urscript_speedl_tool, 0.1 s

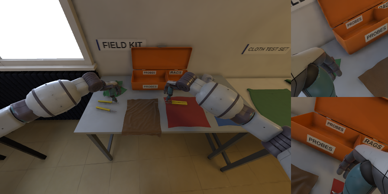R 164 558 577, -18 98 1, 0 -1 100, 50, tips 21 23 153, 30 93 155, 6 93 154. L -213 554 561, 17 99 -1, -10 0 -100, 60, tips 21 -18 153, 30 -98 154, 6 -98 154. Base. Head 0 45. Camera 1446, 0 71 71, 100 0 0

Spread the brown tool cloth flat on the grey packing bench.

speedl(in_tool([-0.151, -0.042, -0.019, -0.01, -0.33, -0.01]), a=5) # right
rq_move(148) # right
set_thumb([0.000, 0.000, 0.000]) # right
set_index([0.000, 0.000, 0.000]) # right
set_middle([0.000, 0.000, 0.000]) # right
speedl(in_tool([-0.142, 0.088, -0.037, -0.06, -0.33, 0.19]), a=5) # left
rq_move(114) # left
set_thumb([0.000, 0.033, 0.000]) # left
set_index([0.000, -0.033, 0.000]) # left
set_middle([0.000, -0.034, 0.000]) # left
set_base([0.000, 0.000, 0.00])
set_head([0.00, 0.00])
